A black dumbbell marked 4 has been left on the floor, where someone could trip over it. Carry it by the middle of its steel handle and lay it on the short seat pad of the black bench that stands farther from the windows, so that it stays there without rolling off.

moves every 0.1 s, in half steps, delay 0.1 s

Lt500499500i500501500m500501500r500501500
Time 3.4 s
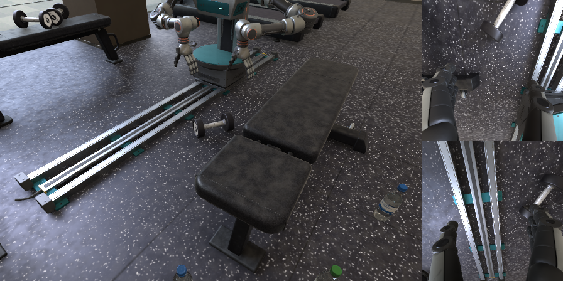C539 R463649602500600500579500439126t500425645i523574647m500574647r477574647e419600675 L542646584500600500421500561126t500576645i523426647m500426647r477426647e623580601

L496504497t500494500i500506500m500506500r500506500
L491512493t500488500i500512500m500512500r500512500
L482524485500502500500t500488500i500512500m500512500r500512500
L471538476500506500500t500490500i500511500m500511500r500511500
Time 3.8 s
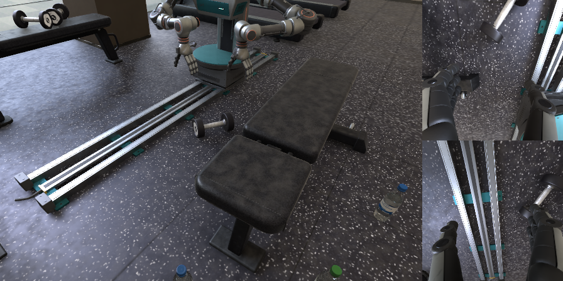C539 R463649602500600500579500439126t500425645i523574647m500574647r477574647e419600675 L541648583500600500421500561116t500568645i523435647m500435647r477435647e622582601

L459552464500512500500t500493500i500511500m500511500r500511500
L450566457500520500500t500494500i500509500m500509500r500509500
L444570454498528500500t500494500i500504500m500504500r500504500
L442572454498532500500t500493500i500503500m500503500r500503500
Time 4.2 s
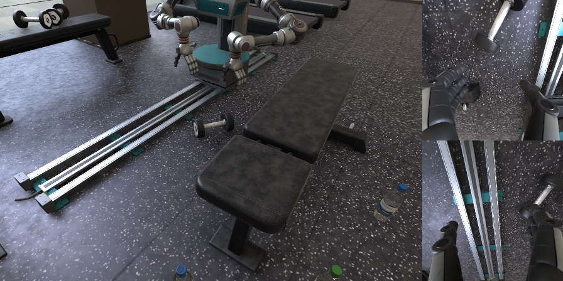C539 R463649602500600500579500439126t500425645i523574647m500574647r477574647e419600675 L531660575500600501428500570095t500559646i523447647m500447647r477447647e612594599

L442572452498534502500t500501500i500502500m500502500r500502500
L442572452498536502500t500490501i500509500m500509500r500509500
L442572452498534502500t500499499i500501500m500501500r500501500
L442574452498528500500t500493500i500503500m500503500r500503500
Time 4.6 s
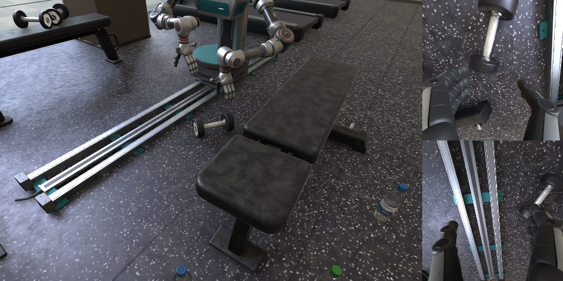C539 R463649602500600500579500439126t500425645i523574647m500574647r477574647e419600675 L519676565500600501449499586086t500555646i523451647m500451647r477451647e597605596

L448566456498522500500t500500499i500497500m500497500r500497500
L457556462498514502500
L468540471498508502500
L478526481
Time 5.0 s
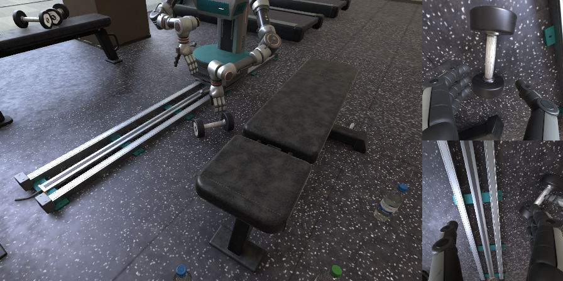C539 R463649602500600500579500439126t500425645i523574647m500574647r477574647e419600675 L508689556500600501462499592085t500553645i523450647m500450647r477450647e580611595

L489514490
hold
hold
L500500498t500498500
L500510498t500492500i500505500m500505500r500505500
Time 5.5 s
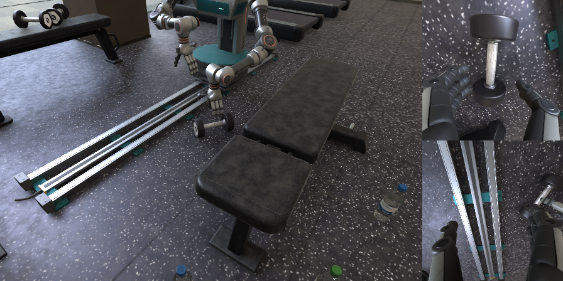C539 R463649602500600500579500439126t500425645i523574647m500574647r477574647e419600675 L506692554500600500462500593086t500553645i523449647m500449647r477449647e575612594

L501522496t500487500i500511500m500511500r500511500
L503544496i500511500m500511500r500511500
L505564495i500511500m500511500r500511500
L503582496i500505500m500505500r500505500
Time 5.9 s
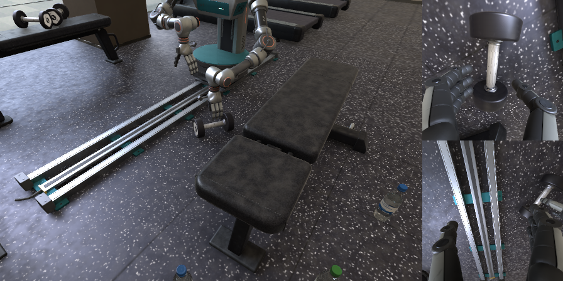C539 R463649602500600500579500439126t500425645i523574647m500574647r477574647e419600675 L506697553500600500462500593069t500544645i523457647m500457647r477457647e573613595

L500590498498500502500t500497500i500505500m500505500r500505500e458532524
L500582500t500496500i500504500m500504500r500504500
L500566500498500500500t500495500i500505500m500505500r500505500
L500544500t500495500i500503500m500503500r500503500
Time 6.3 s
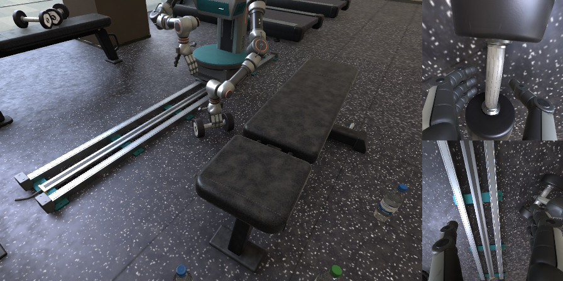C539 R463649602500600500579500439126t500425645i523574647m500574647r477574647e419600675 L507715553500600500462500593058t500540645i523464647m500464647r477464647e564619600

L500528500t500492498i500504499m500504499r500504499
Lt500498500i500501500m500501500r500501500
L500504500
hold
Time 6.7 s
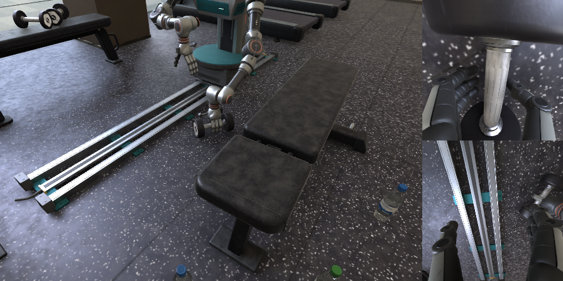C539 R463649602500600500579500439126t500425645i523574647m500574647r477574647e419600675 L507722553500600500462500593048t500534645i523468647m500468647r477468647e559620601

Lt500501500
Lt500497500i500503500m500503500r500503500
L504498501t500493498i500504499m500504499r500504499
L506500501t500498500i500502500m500502500r500502500
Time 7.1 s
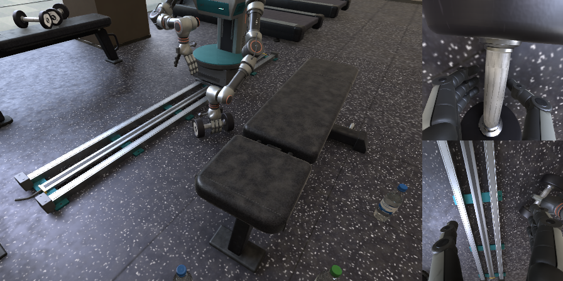C539 R463649602500600500579500439126t500425645i523574647m500574647r477574647e419600675 L507722553500600500462500593048t500534645i523468647m500468647r477468647e559621601

L504500501t500495500i500505500m500505500r500505500
Lt500496500i500505500m500505500r500505500
Lt500496500i500505500m500505500r500505500
Lt500495500i500505500m500505500r500505500
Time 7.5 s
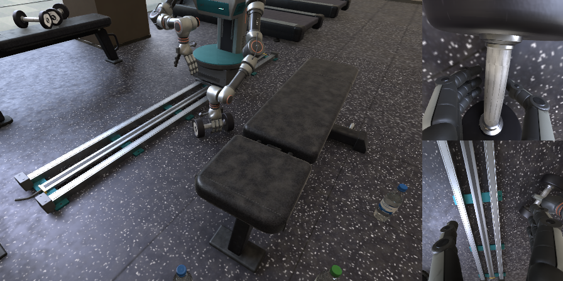C539 R463649602500600500579500439126t500425645i523574647m500574647r477574647e419600675 L507722553500600500462500593038t500529645i523473647m500473647r477473647e560621601

Lt500496500i500505500m500505500r500505500
Lt500496500i500505500m500505500r500505500
Lt500496500i500505500m500505500r500505500
Lt500496500i500505500m500505500r500505500
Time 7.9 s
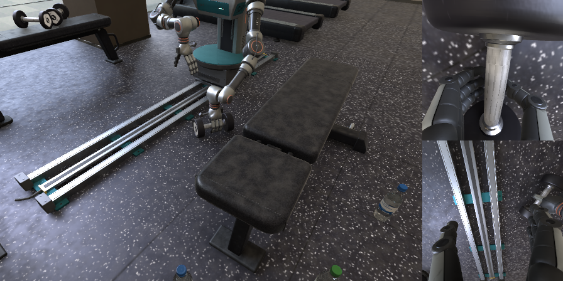C539 R463649602500600500579500439126t500425645i523574647m500574647r477574647e419600675 L508722553500600500462500593029t500525645i523478647m500478647r477478647e560621601

Lt500496500i500505500m500505500r500505500
Lt500496500i500505500m500505500r500505500
Lt500496500i500505500m500505500r500505500
Lt500496500i500505500m500505500r500505500
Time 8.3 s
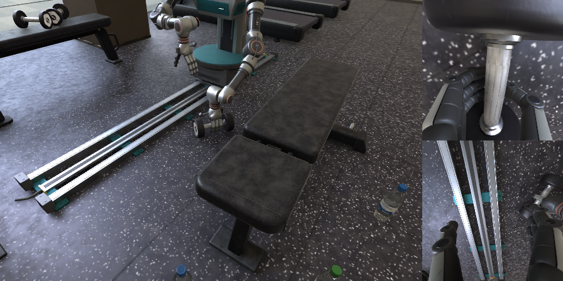C539 R463649602500600500579500439126t500425645i523574647m500574647r477574647e419600675 L507722553500600500462500593019t500520645i523484647m500484647r477484647e560621601

Lt500496500i500505500m500505500r500505500
Lt500496500i500505500m500505500r500505500
Lt500496500i500505500m500505500r500505500
Lt500496500i500505500m500505500r500505500
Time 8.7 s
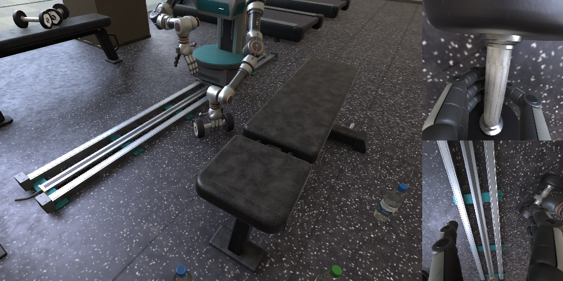C539 R463649602500600500579500439126t500425645i523574647m500574647r477574647e419600675 L507722553500600500462500593010t500516645i523489647m500489647r477489647e560621601

Lt500501500i500505500m500505500r500505500
Lt500497499i500502499m500502499r500502499
Lt500487494i500506497m500506497r500506497
L500500500t500476488i500510494m500510494r500510494
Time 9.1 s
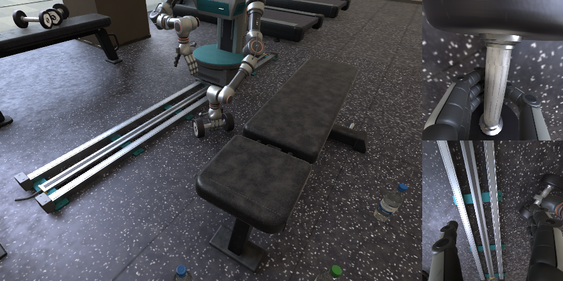C539 R463649602500600500579500439126t500425645i523574647m500574647r477574647e419600675 L507722553500600500462500593004t500515645i523494646m500494646r477494646e560621601

Lt500473485i500512494m500512494r500512494
Lt500480489i500508496m500509495r500508496
Lt500481490i500506498m500512495r500506498
Lt500481489i500507497m500513494r500507497
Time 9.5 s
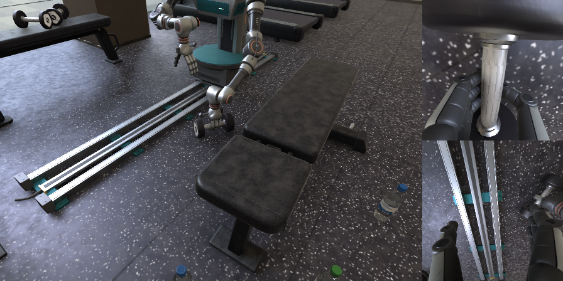C539 R463649602500600500579500439126t500425645i523574647m500574647r477574647e419600675 L507723553500600500462500593000t500507641i523500643m500495645r477500643e560621601

Lm500514494
Li500508496r500508496
L500490498
L500482498t500480489
L500470498
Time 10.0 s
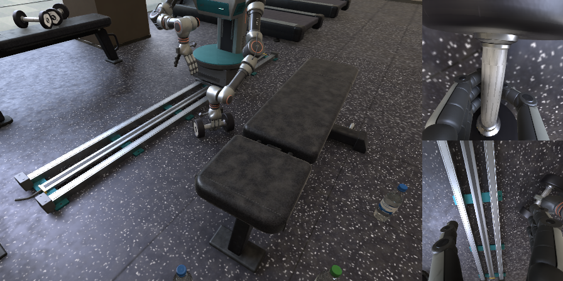C539 R463649601500600500579500439126t500425645i523574647m500574647r477574647e419600675 L507722553500600500463500593000t500507641i523500643m500495645r477500643e560621601

L501452496t500479488
L501428494t500479487
L493404491i500511495r500511495
L489392492t500478486m500514493r500512494
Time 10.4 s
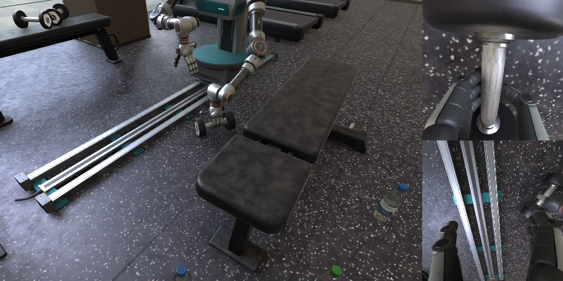C539 R463649601500600500579500439126t500425645i523574647m500574647r477574647e419600675 L509717554501600500462500593000t500508643i523495646m500495646r477496645e565620600

L491394493i500516492
L493404493
L495416493e530480488
L493434495
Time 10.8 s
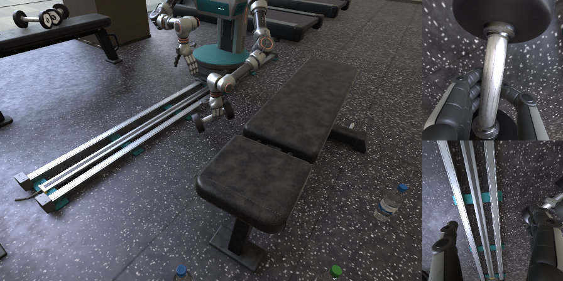C539 R463649601500600500579500439126t500425645i523574647m500574647r477574647e419600675 L508703553501600500462500593000t500508643i523489649m500494646r477499644e573615597

L493448495
L497460495
hold
hold
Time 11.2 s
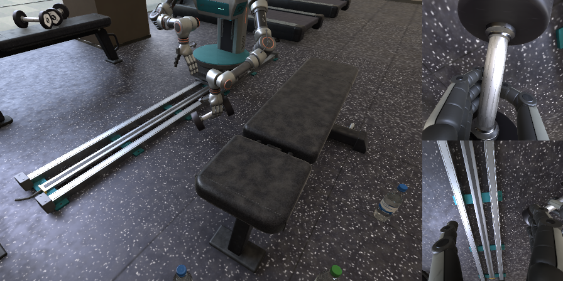C539 R463649601500600500579500439126t500425645i523574647m500574647r477574647e419600675 L508699553502600501462500593000t500508643i523489649m500495646r477500643e574614596

hold
L496476497
L496488497
L498506498
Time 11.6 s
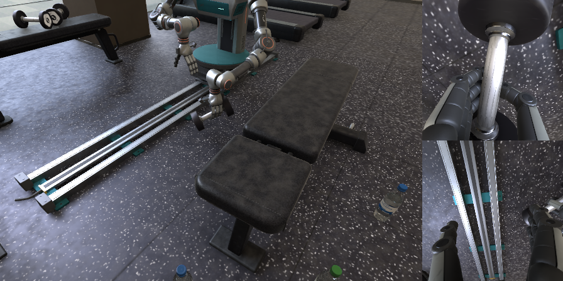C539 R463649601500600500579500439126t500425645i523574647m500574647r477574647e419600675 L508699553502600501462500593000t500508643i523489649m500495646r477500643e574614596

L498520498
L498532498
L496514497
L499510496
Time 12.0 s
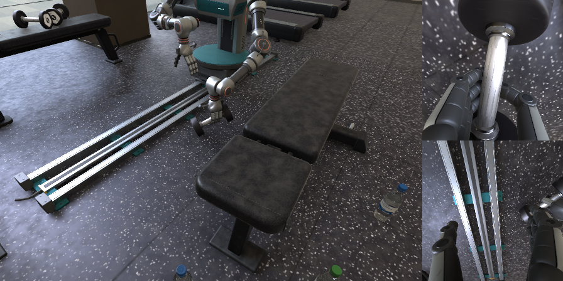C539 R463649601500600500579500439126t500425645i523574647m500574647r477574647e419600675 L508710553502600501462499593000t500508643i523490649m500495646r477500643e568617598

L495518495
L494532499
L488536502
L486522502
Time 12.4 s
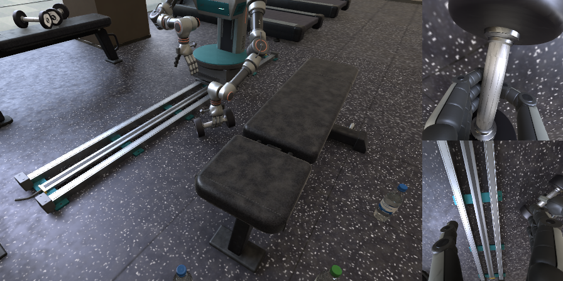C539 R463649601500600500579500439126t500425645i523574647m500574647r477574647e420600675 L509718553500600501462499593000t500507642i523495646m500495646r477497644e566619599

L484522498t500483491i500510495m500511495r500510496
Lt500494497i500502499m500504498r500505497
Lt500501500i500497502m500499500r500500499
L502498502t500502500i500495502m500499500r500498500
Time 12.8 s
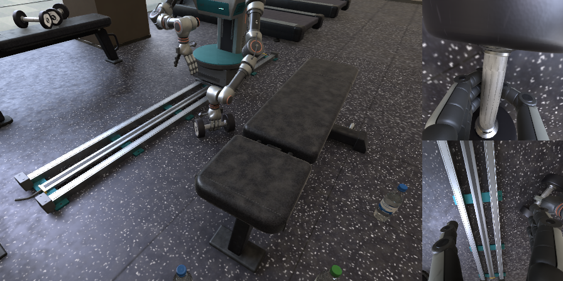C539 R463649602500600500579500439126t500425645i523574647m500574647r477574647e419600675 L507722552499600500462500593000t500507642i523499644m500494646r477498644e559620601

Lt500502500i500495501m500498500r500498500
Lt500502500i500496500m500498500r500498500
Lt500506500i500492500m500493500r500493500
Lt500516501i500485500m500486500r500485500
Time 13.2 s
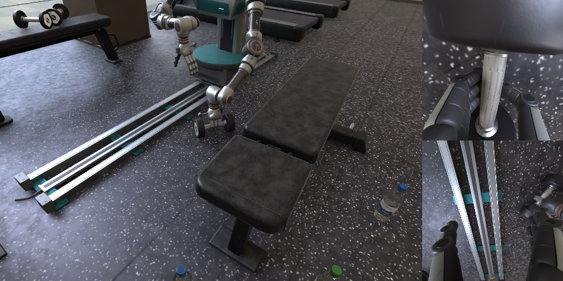C539 R463649602500600500579500439126t500425645i523574647m500574647r477574647e419600675 L506722552499600499462500593001t500510643i523493646m500492646r477494645e559620600

Lt500518502i500482501m500483501r500478501
Lt500514502r500484502
Lt500507501m500492500r500491501
hold
